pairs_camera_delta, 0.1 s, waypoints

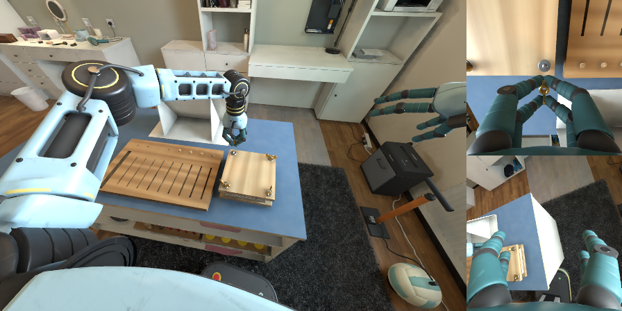R 416 -90 388, -11 9 99, 87 48 5, 112, tips 19 -66 131, 19 66 131, -19 66 131, -19 -66 131. L 7 -61 617, 0 64 77, -98 -15 13, 0, tips 19 6 130, 19 -7 131, -19 -6 131, -19 7 130. Base. Head 17 50. Camera 1330, 0 -65 -76

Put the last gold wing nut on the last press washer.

R: position x=+0 y=+0 z=+0 rotation rx=+0.3 ry=-0.2 rz=+0.7 thumb thumb_x=+0 thumb_y=+1 thumb_z=+1 index index_x=+0 index_y=+0 index_z=+0 middle middle_x=+0 middle_y=+0 middle_z=+0 ring ring_x=+0 ring_y=+0 ring_z=+0 | L: position x=-6 y=+24 z=-9 thumb thumb_x=-1 thumb_y=-27 thumb_z=-19 index index_x=+0 index_y=+40 index_z=-36 middle middle_x=+0 middle_y=+40 middle_z=-35 ring ring_x=+0 ring_y=-40 ring_z=-35 | base forward=+0 left=+0 turn_left=+0.0 | head pan=-0.2 tilt=+0.0
